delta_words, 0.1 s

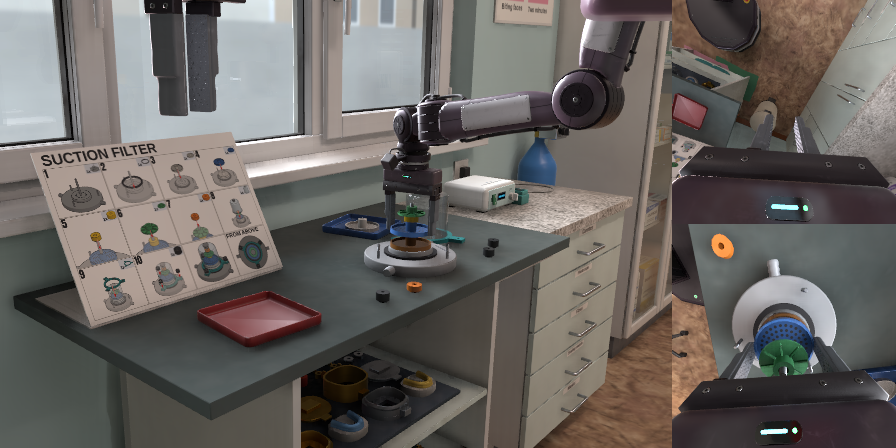R 157 355 1361, 1 100 0, -84 1 54, 83. L -115 40 542, 0 100 0, -37 0 -93, 30. Base. Camera 438, 0 25 97, 100 -1 0

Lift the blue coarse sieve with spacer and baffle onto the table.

R right 1 up 24 away 1 tipaway 0 close 12 L right 0 B500500500
